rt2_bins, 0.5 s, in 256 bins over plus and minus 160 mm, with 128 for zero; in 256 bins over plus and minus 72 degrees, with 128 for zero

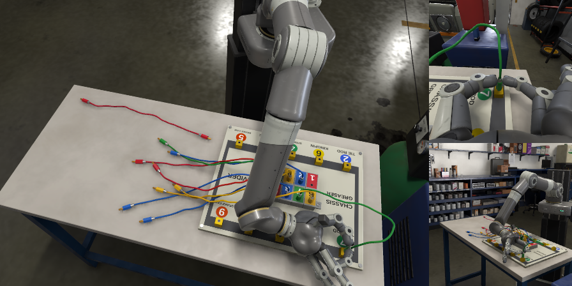R 750 -8 70, 44 85 -29, 89 -46 0, 8, tips 0 -18 158, 30 120 160, 0 14 161, -30 121 159. Base. Camera 910 -408 919, -55 12 -83, 22 97 0

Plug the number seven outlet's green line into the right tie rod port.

0 129 128 129 128 128 128 255 128 130 127 128 126 130 128 123 126 128 126 130 128 128 128
